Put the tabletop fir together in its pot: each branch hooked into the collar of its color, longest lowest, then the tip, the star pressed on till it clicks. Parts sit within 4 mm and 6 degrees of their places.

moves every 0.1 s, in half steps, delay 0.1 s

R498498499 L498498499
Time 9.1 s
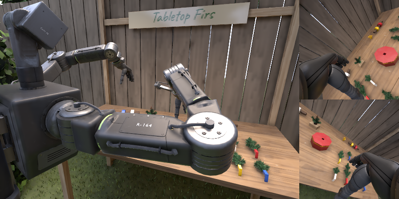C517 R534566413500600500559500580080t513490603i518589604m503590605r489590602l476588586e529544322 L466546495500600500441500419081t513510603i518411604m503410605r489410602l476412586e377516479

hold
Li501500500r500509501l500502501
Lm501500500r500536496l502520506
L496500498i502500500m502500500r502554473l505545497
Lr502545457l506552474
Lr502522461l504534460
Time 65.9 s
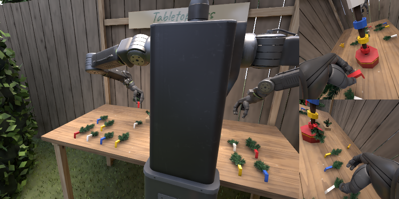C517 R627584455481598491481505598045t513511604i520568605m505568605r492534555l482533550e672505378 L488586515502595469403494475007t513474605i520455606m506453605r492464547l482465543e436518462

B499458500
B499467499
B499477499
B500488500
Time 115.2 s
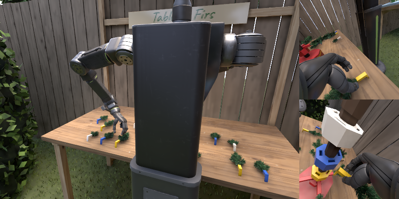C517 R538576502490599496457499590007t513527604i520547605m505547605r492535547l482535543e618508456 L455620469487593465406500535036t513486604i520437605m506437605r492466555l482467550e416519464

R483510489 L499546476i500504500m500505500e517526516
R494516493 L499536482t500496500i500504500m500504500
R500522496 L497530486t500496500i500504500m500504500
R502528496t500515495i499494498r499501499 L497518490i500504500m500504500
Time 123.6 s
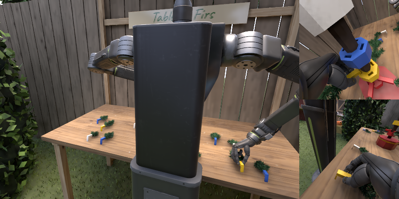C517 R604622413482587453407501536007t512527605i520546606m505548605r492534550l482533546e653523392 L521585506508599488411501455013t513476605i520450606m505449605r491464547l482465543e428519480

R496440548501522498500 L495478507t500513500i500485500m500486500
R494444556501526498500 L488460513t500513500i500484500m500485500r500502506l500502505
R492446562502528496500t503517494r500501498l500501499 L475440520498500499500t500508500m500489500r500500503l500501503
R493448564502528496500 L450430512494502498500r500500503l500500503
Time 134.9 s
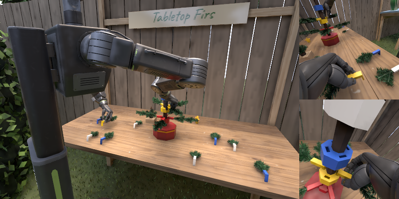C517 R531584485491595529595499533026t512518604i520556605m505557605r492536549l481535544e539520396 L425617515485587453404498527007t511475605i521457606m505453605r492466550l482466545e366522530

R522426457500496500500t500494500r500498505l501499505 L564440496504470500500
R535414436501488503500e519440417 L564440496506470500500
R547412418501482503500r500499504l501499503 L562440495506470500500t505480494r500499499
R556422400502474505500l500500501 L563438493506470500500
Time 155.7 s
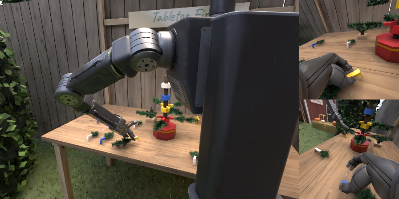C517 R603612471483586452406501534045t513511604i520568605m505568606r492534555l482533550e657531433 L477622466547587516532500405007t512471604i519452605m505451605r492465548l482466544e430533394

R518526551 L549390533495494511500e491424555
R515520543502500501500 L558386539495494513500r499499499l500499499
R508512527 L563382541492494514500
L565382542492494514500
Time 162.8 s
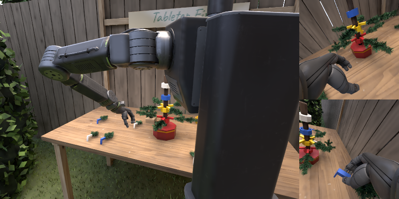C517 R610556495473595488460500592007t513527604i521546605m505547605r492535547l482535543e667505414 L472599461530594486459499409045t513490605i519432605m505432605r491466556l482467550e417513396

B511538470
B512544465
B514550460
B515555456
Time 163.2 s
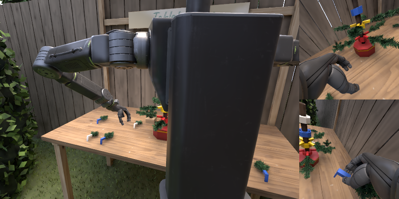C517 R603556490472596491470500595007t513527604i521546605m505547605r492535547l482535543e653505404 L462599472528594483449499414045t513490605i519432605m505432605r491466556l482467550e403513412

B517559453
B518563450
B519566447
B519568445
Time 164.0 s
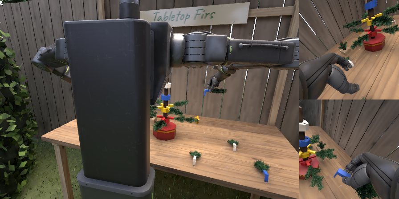C517 R583556481471596501501500600007t513527604i521546605m505547605r492535547l482535543e603505384 L443599507521594475425499434045t513490605i519432605m505432605r491466556l482467550e368513469

B519567447
B518564448
B517561451
B516557454
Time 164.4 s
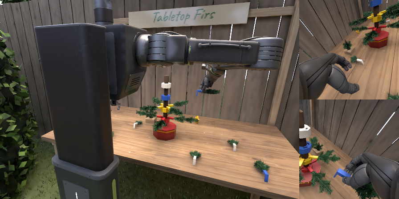C517 R573556479471596505515500599007t513527604i521546605m505547605r492535547l482535543e577505379 L438599524518594472417499445045t513490605i519432605m505432605r491466556l482467550e358513500

B515552458
B514547462
B512542467
B509536472
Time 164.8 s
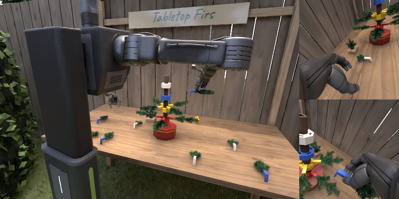C517 R564556479472596508527500596007t513527604i521546605m505547605r492535547l482535543e558505379 L436599540514594470411499455045t513490605i519432605m505432605r491466556l482467550e354513524

B507529477
B505522482
B504514488
B502507495
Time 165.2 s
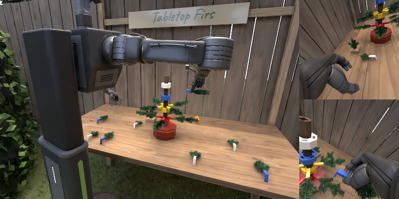C517 R559556479472596510533500594007t513527604i521546605m505547605r492535547l482535543e548505379 L436599548512594469408499461045t513490605i519432605m505432605r491466556l482467550e353513536

hold
hold
hold
hold
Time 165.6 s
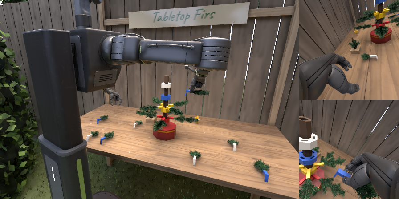C517 R560556478472596510533500594007t513527604i521546605m505547605r492535547l482535543e548505380 L436599548512594469408499461045t513490605i519432605m505432605r491466556l482467550e352513537

hold
hold
hold
hold
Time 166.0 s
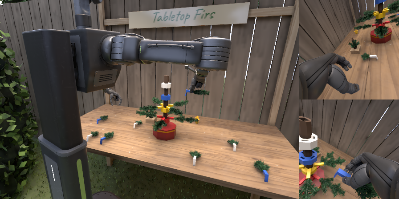C517 R560556479472596510533500594007t513527604i521546605m505547605r492535547l482535543e548505380 L436599549512594469408499461045t513490605i519432605m505432605r491466556l482467550e353513537

R492496503 L487504499500508500500
R484492508 L474512500500518500500
R474488515 L457520504498528499500
R468486521 L446526504496536498500
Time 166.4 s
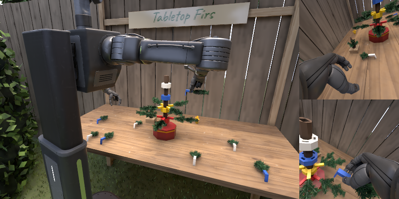C517 R558555480472596510533500594007t513527604i521546605m505547605r492535547l482535543e548505380 L433601549509594468405499468045t513490605i519432605m505432605r491466556l482467550e351515535

R463484526 L439528505496542498500
R463484528500502500500 L436530504496544498500
R463484528 L434530503496546498500
R462488525m499491495r500501500 L434532503496546498500
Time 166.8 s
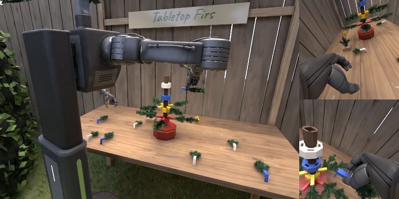C517 R553553484472596510534500594007t513527604i521546605m505547605r492535547l482535543e549505383 L423606549502594465400499490045t513490605i519432605m505432605r491466556l482467550e350519534

R457496526 L434532503496546498500
R453506524 L434532503496546498500
R454516522 L431532504498546499500
R459520516 L434534503498544499500
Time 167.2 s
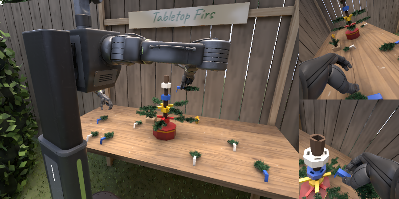C517 R546554488472596510534500594007t513527604i521546605m504547605r492536547l482535543e550506387 L412611550494593463401500515045t513490605i519432605m505432605r491466556l482467550e352523534

R470518509 L440530504497538501500
R483510504502500501500 L452524502497532501500
L470514500
L483506499500512500500e512502507
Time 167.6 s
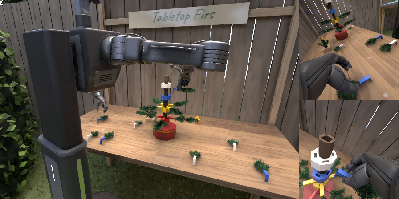C517 R542556490472596510534500594007t513527604i521546605m504547605r492536547l482535543e551507388 L404615551488592464406500533045t513490605i519432605m505432605r491466556l482467550e355526534

hold
hold
hold
hold
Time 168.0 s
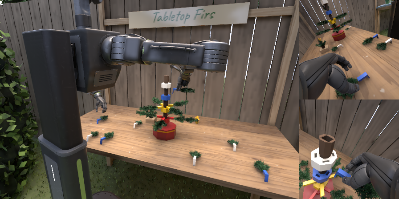C517 R542556490472595511534499594007t513527604i521546605m504547605r492536547l482535543e551507388 L403615551487592464406500535045t513490605i519432605m505432605r491466556l482467550e355525535

R486498503500502494500t500515496i497492497 L500514489t500497500i501503500m500503500
R474496506501502487500 L502530484t500495500i501505500m500505500
R461496510501502483500 L504546476
R459496511501504483500 L502552473t500495500i500505500m500505500
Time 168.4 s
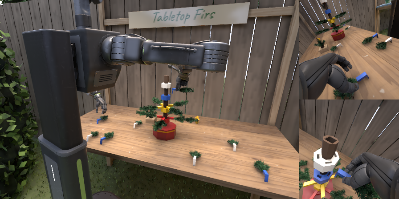C517 R539556491478597511535497594007t512526605i519546605m504546605r492536547l482535543e551507389 L404620549487592464406500535036t513486605i520437605m505437605r491466556l482467550e356527535

R468500509501502487500 L502552475t500495500i500506500m500505500
R481506505 L498546478i500506500m500505500
R491514501 L497538481t500495500i500506500m500505500
R496522498 L495530485t500495500i500506500m500505500
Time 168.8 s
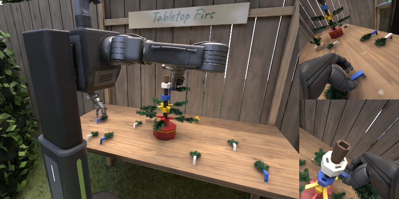C517 R536557492482598511536496593007t512526605i519546605m504546605r492536547l482535543e552508391 L404627546487592464406500535026t513481605i520443606m505442605r491466556l482467550e359532534

R499528497 L496520490t500495500i500506500m500505500
R499534497 Lt500495500i500506500m500505500
R499536497 Lt500495500i500506500m500505500
R499538497 Lt500494500i500506500m500505500
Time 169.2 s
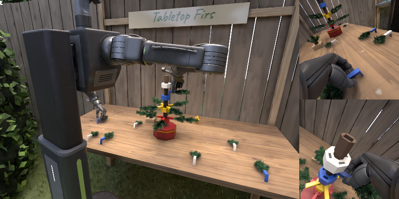C517 R536561492482598511536496593007t512526605i519546605m504546605r492536547l482535543e552509392 L403629545487592464406500535014t513475605i520450606m505448605r491466556l482467550e359534533

R499528497 Lt500494500i500506500m500505500
Rt500516494i500493497m500493496 Lt500499500i499502500m500505500
Li499501499m500505500
Lt500492498i499505498m500502499
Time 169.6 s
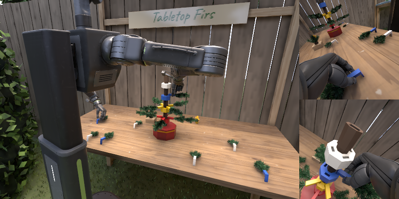C517 R536565492482598511536496593007t512527605i520546605m504547605r492536547l482535543e551511392 L403629545487592464406500535010t513475605i520452606m505452606r491466556l482467550e359534533

Lt501485496i499508498m500503498r500500498l500500499
Lt501480493i498510497m500505496l500500498
Rt500512496i498495498m500494497 Lm500506496r500500497
Rt500504499i499498499m500498499 L501494498m499507496l501500498
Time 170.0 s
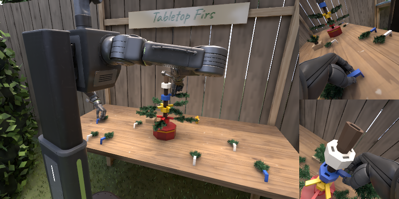C517 R536565492482598511536496593007t512526604i520546605m504547605r492536547l482535543e551511392 L403629545487592464406500535007t512472605i521453606m506451605r491466554l482467548e359534533

Rt500499500i500501500m500501500 L500486500t502483494m499508496r500500498l501500498
Rt500499500i501501500m500501500 L500468500500498500500r500500498
Rt500498500i501502500m500502500 L500450504500496500500
Rt500498500i500502500m500503500 L505432513502488501500t503483494r500500498l500500498
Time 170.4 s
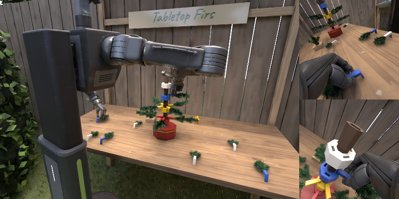C517 R536565492482598511536496593011t512524605i520548605m504548605r492536547l482535543e551511392 L403626545487592464406500534007t512472605i520453606m505451605r492466551l483467546e357531533

R501496498t500495500i500508500m500507500r500499501l500500501 L509422521504482502500e466446503
R505486498t501491500i500513500m500512500r500499504l500499503 L513418531504476502500
R511470494t501486500i500517500m500516500r500499503 L515418537504472502500r500499498l500499498
R518448482500498500500t501490500i500513500m501513500r500499506l500499504 L516418539504470500500
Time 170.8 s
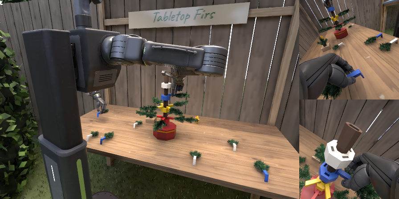C517 R537563492482598511536496593031t512516605i520560605m505560605r492535550l482534545e551510392 L405614549490593465403498524007t512472605i520453606m505451605r492466550l482467545e351523533

R520432467500494500500l500499503 L516418541506468500500
R511428442498484504500r500499504l501499503 L516418541506468500500
R497436419498474506500r500500502 L516416541506468502500t504483494r500499499l500499499
R481458404496464509500m500501500 L517418542506468502500
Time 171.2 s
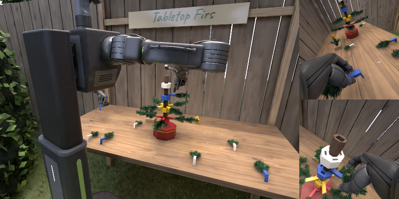C517 R539554485481598509530497595044t513510605i520567605m505567605r492534555l482533549e549506383 L408601556495594467400497507007t512472605i520453606m505451605r492465548l482466543e346516532

R467480400495458511500i500501500l500500501 L517418542506468502500
R458506407495454511500 L517418542506468500500
R452526416495452513500 L517418542506470500500
R449548423495450513500 L517420542506470500500
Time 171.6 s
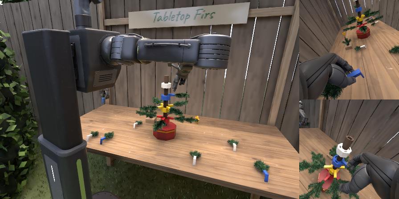C517 R532553468473596501504500600045t513510605i520568605m505568605r492534555l482533550e544503371 L411587564500595470401496488007t513472605i520453606m505452605r492465548l482465543e343511530

R448562427495450513500 L517420544506468500500
R450574426493450512500 L517420542506468500500
R452580426493452512500 L516422541506468500500
R459574431494458510500 L514430534504474502500
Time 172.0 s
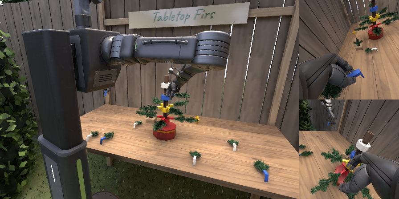C517 R525563458469595491481503598045t513510605i520568605m505568605r492534555l482533550e542502368 L414576570504596473404496473007t513472605i520453606m505452605r492465548l482465543e340508528

R468560441496466509500 L512444529504478502500
R480540459 L508464518
hold
L501492503
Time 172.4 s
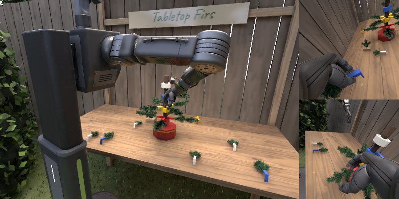C517 R521571451467593485467503594045t513510605i520568605m505568605r492534555l482533550e541503367 L416569574506597474407496464007t513472605i520453606m505452605r492465548l482465543e340507528

hold
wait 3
L499498497
R498488499e500494500 L499488497e502484501
R498472499e500478500 L499472497e502468501
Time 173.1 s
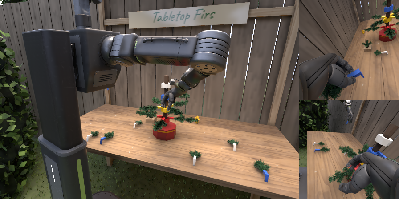C517 R521571451467593485466503594045t513510605i520568605m505568605r492534555l482533550e541503367 L416569574506597475407496464007t513472605i520453606m505452605r492465548l482465543e340506528

R501452498e500462500 L498452499e500454500
R499438497e499450497 L499438497e498446499
R499436497e498446499 L499436497e498446499
R499440497e500446500 L499438497e500446500
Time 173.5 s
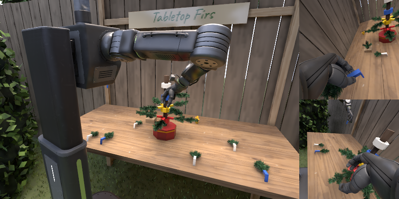C517 R521564451467593485466503594045t513510605i520568605m505568605r492534555l482533550e541496367 L416562574506597475407496464007t513472605i520453606m505452605r492465548l482465543e340499528

R499446497e501448503 L498444499e500448500
R501450498e501450503 L498448499e502448501
R501460498e504452506 L500460500e503450503
Re504464506
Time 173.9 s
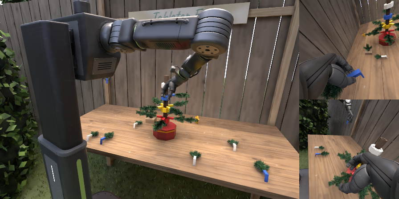C517 R521555451467593485466503594045t513510605i520568605m505568605r492534555l482533550e541488367 L415553574506597475407496464007t513472605i520453606m505452605r492465548l482465543e340491528

L499488497
hold
hold
hold
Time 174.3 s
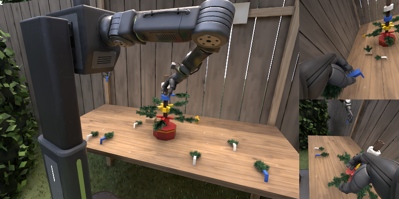C517 R521553451467593485466503594045t513510605i520568605m505568605r492534555l482533550e541485367 L415552574506597475407496464007t513472605i520453606m505452605r492465548l482465543e340488528

hold
B500497501
B500492502
B500484504
B501477506
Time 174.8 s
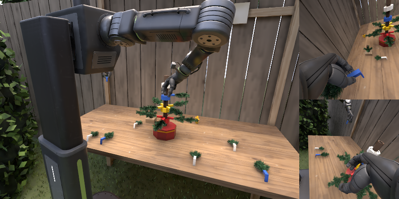C517 R522553450467593485466504594045t513510605i520568605m505568605r492534555l482533550e544485366 L416552573506596474407496463007t513472605i520453606m505452605r492465548l482465543e342488526

B501470509
B501464510
B502457512
B502452513
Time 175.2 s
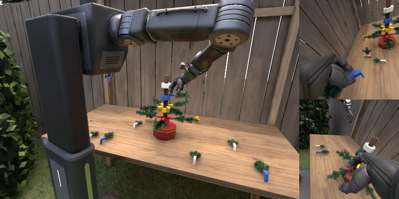C517 R533553445468593484463504593045t513510605i520568605m505568605r492534555l482533550e559485361 L424552565506597475408496461007t513472605i520453606m505452605r492465548l482465543e352488515

R501500498 B502447515
B502442516
B502438517
B502436517
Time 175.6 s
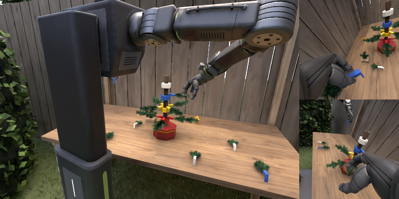C517 R552553437469593482459504591045t513510605i520568605m505568605r492534555l482533550e582485355 L437552552508597475410496457007t513472605i520453606m505452605r492465548l482465543e368488499

B503433518
B503431519
B503431519
B503431519
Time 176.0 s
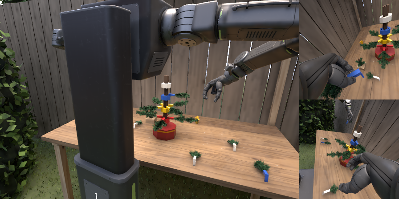C517 R576553429469593481454503589045t513510605i520568605m505568605r492534555l482533550e610485348 L455552537509597476412496452007t513472605i520453606m505452605r492465548l482465543e389488480

B503431519
B503433519
B503436518
B502439517
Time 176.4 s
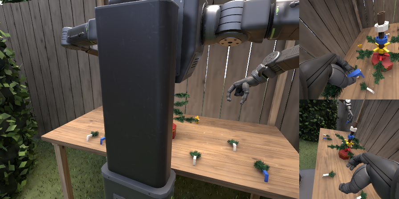C517 R600553422470593479449503586045t513510605i520568605m505568605r492534555l482533550e639485343 L474551523510597476415496447007t513472605i520453606m505452605r492465548l482465543e411488463

B502442516
B502446514
B502451513
L498500499 B501457512
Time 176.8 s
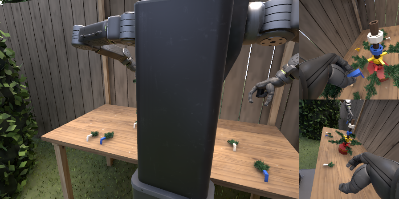C517 R621553417471593478446503584045t513510605i520568605m505568605r492534555l482533550e662485340 L490551512511597477418496443007t513472605i520453606m505452605r492465548l482465543e429488450

B501464510
B501470508
B501477507
B501484505
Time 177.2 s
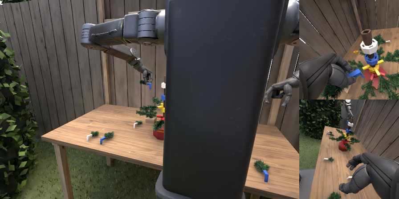C517 R635554414472593477443503582045t513510605i520568605m505568605r492534555l482533550e675485339 L500551506512597477420496441007t513472605i520453606m505452605r492465548l482465543e439488442

B500491502
hold
hold
hold
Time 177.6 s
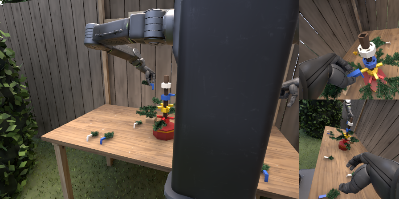C517 R636554414472593477443503582045t513510605i520568605m505568605r492534555l482533550e678485339 L502551505512597477420496440007t513472605i520453606m505452605r492465548l482465543e441488441

hold
hold
hold
hold
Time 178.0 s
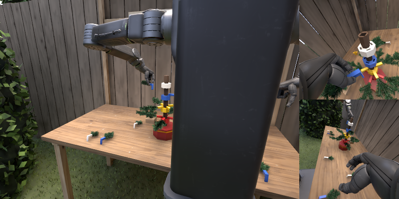C517 R636553414472593477443503582045t513510605i520568605m505568605r492534555l482533550e677485339 L502552505512597477420496440007t513472605i520453606m505452605r492465548l482465543e441488441

hold
hold
R497522497499494502500 L499498497502492501500
R498550495497486503500 L501498498504484502500
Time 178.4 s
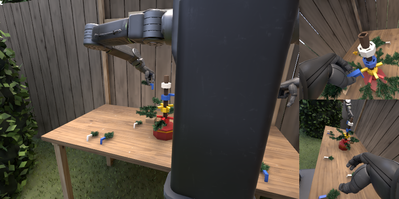C517 R636554414472593476442503582045t513510605i520568605m505568605r492534555l482533550e678485339 L502552505512597477420496440007t513472605i520453606m505452605r492465548l482465543e441488441

R496584494496476505500 L502498496505474504500
R495606491496470505500 L502498494505468504500
R493622491495466507500 L502498494507462503500
R492628488495464507500 L502498494507460503500
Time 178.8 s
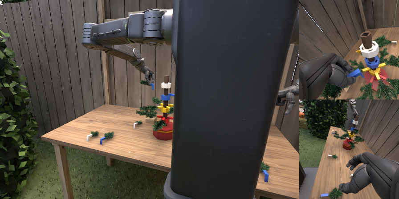C517 R635566413473592471433503574045t513510605i520568605m505568605r492534555l482533550e680491349 L502552505513597481429496430007t513472605i520453606m505452605r492465548l482465543e439487438

R490630487493464506500 L502498494507460503500t503484495i498510496r500499499
R490632487493464506500 L502498494507460503500
R489632489493464506500e484578591 L502498494507460503500
R489632489495464507500 L505500493507460503500
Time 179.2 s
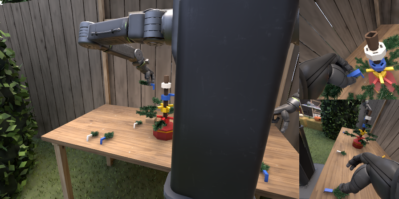C517 R634587411476589462420503559045t513510605i520568605m505568605r492534555l482533550e679503362 L502552504514598488446497416007t513473605i521454606m505452605r492464547l482465542e437487435

R489630489496462505500 L514506493507464503500
R490626487496464505500 L522514489506470502500
R492610488496468505500 L529520486504480502500
R493590491497474503500 L531524487
